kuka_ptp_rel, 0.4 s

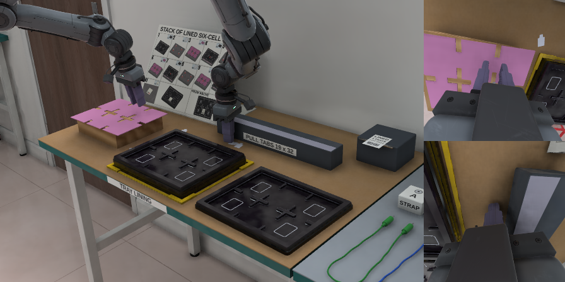R joints 26 4 -62 56 -48 -54 -4, 375 -3 12, 0 2 -100, 97 25 0, 0. L joints -27 40 -13 113 -38 -56 70, 269 300 103, 21 0 -98, 0 -100 0, 24. Torso joints 653. Base. Camera -727 -1087 732, 62 66 -42, 70 -71 -7

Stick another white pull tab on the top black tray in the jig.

R: PTP_REL {A1 -0.43, A2 0.52, A3 -0.03, A4 1.10, A5 -0.23, A6 -0.36, A7 0.46}
L: PTP_REL {A1 0.06, A2 -0.03, A3 -0.01, A4 -0.02, A5 -0.03, A6 -0.02, A7 0.01}
